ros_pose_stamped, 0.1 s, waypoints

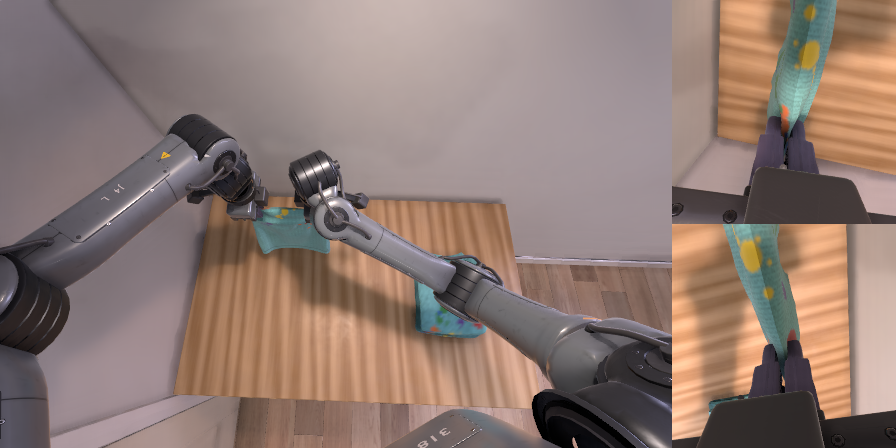R 484 -113 298, 9 -5 -99, 88 -46 10, 8. L 553 22 298, 9 -4 -100, -88 46 -10, 7. Base. Camera 210 -24 957, 33 -16 -93, -43 -90 0
right_pose: {position: {x: 0.4840, y: -0.1133, z: 0.2980}, orientation: {x: 0.854, y: 0.518, z: 0.024, w: 0.046}}
right_gripper: {position: 0.0080}
left_pose: {position: {x: 0.5534, y: 0.0219, z: 0.2979}, orientation: {x: -0.518, y: 0.854, z: -0.042, w: 0.026}}
left_gripper: {position: 0.0073}
base: {forward: 0.0000, left: 0.0000, turn_left: 0.000}

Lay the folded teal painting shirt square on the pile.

right_pose: {position: {x: 0.4837, y: -0.1137, z: 0.2974}, orientation: {x: 0.854, y: 0.518, z: 0.022, w: 0.043}}
right_gripper: {position: 0.0046}
left_pose: {position: {x: 0.5535, y: 0.0214, z: 0.2977}, orientation: {x: -0.517, y: 0.854, z: -0.043, w: 0.027}}
left_gripper: {position: 0.0049}
base: {forward: -0.0267, left: -0.0504, turn_left: 0.000}
